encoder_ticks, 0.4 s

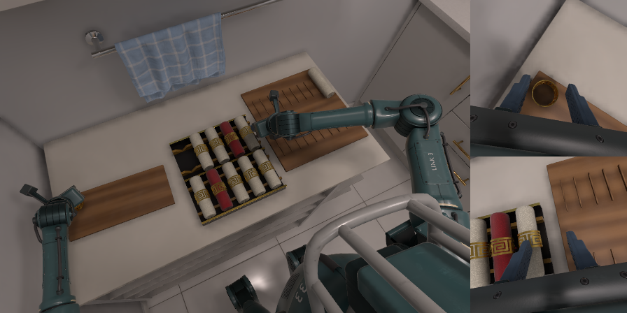R joints 97 34 -108 97 -122 62 77, 590 -140 96, 58 -1 -82, -2 -100 -1, 54. L joints 67 62 -70 70 61 -50 -149, 630 517 78, 62 18 -77, 29 -96 0, 55. Torso joints 322. Base. Camera 168 171 893, 40 -20 -90, -44 -90 0
3148,2432,817,3155,665,2758,2923,54,2813,2752,1253,2845,2742,1476,352,55,322,0,0,2048

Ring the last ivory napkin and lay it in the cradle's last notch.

3168,2574,785,3133,712,2667,2766,54,2815,2753,1254,2846,2742,1473,351,55,320,0,0,2048
